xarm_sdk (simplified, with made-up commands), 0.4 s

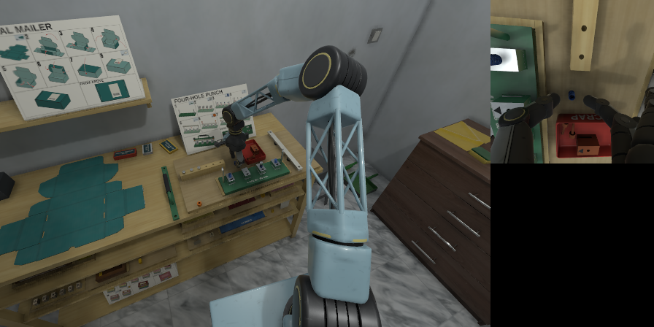R 800 27 857, 5 2 -100, 99 15 5, 42, tips 0 -35 176, 30 125 157, 0 31 178, -30 121 160. Camera 19 183 1635, 68 -18 -71, -25 -97 0
arm.set_servo_cartesian([800.2, 27.3, 856.9, 177.1, -0.4, 98.9])
arm.set_gripper_position(236)
arm.move_thumb(0.0, -34.7, 175.9)
arm.move_index(30.3, 124.5, 156.8)
arm.move_middle(0.0, 31.0, 178.1)
arm.move_ring(-30.3, 120.8, 160.4)

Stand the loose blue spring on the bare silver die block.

arm.set_servo_cartesian([800.4, 27.6, 850.5, 177.0, -0.5, 98.8])
arm.set_gripper_position(157)
arm.move_thumb(0.0, -27.0, 175.8)
arm.move_index(30.3, 125.2, 157.3)
arm.move_middle(0.0, 23.2, 178.1)
arm.move_ring(-30.3, 124.7, 156.7)
